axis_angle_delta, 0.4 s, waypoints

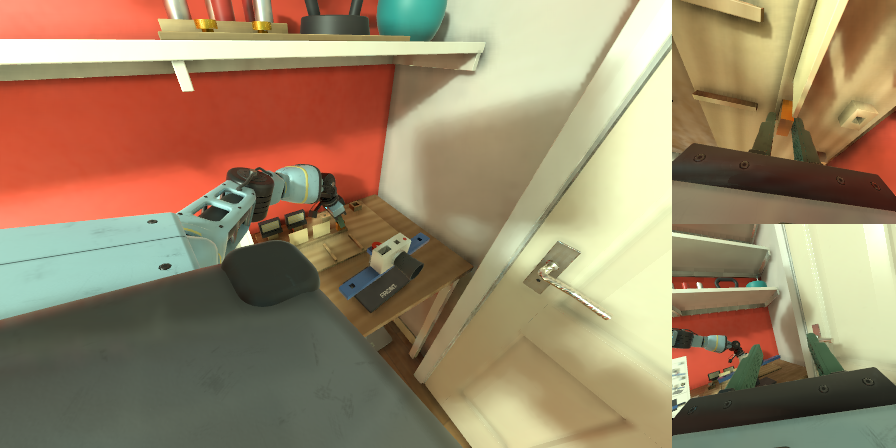R 387 -176 262, 63 69 36, 74 -67 -1, 62. L 570 606 57, 34 -6 -94, 16 99 0, 24. Base. Head 51 39. Camera 113 67 615, 49 61 -63, 78 -63 0

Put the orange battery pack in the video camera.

right position: 0.0 0.0 0.0
left position: 0.0 0.0 0.1; rotation: 0.72 -0.69 0.04 0.2; gripper: 0.0
base: 0.0 0.0 0.0
